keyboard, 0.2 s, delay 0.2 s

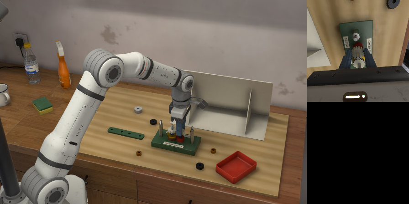R 83 987 1297, -1 100 0, -36 0 -93, 31. Base. Camera 1077, -1 55 83, 100 2 0

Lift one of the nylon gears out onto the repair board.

> r18 x5
